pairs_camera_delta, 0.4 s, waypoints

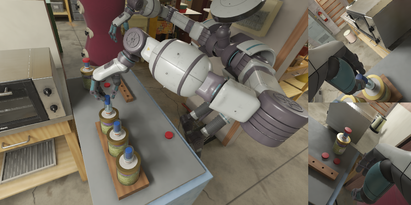R -236 -444 1126, -12 75 65, -85 26 -45, 47, tips 22 24 153, 34 91 155, 9 92 155. L -190 -31 664, -11 76 64, 95 -10 29, 13, tips 21 -41 153, 34 -74 155, 9 -77 154. Camera 673, 11 -76 -64

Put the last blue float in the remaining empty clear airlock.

R: position x=+0 y=+0 z=+0 grip=+1 thumb thumb_x=+0 thumb_y=+0 thumb_z=+0 index index_x=+0 index_y=+0 index_z=+0 middle middle_x=+0 middle_y=+0 middle_z=+0 | L: position x=-2 y=+14 z=+11 grip=-13 thumb thumb_x=+1 thumb_y=+0 thumb_z=+0 index index_x=+0 index_y=+1 index_z=+0 middle middle_x=+0 middle_y=+1 middle_z=+0
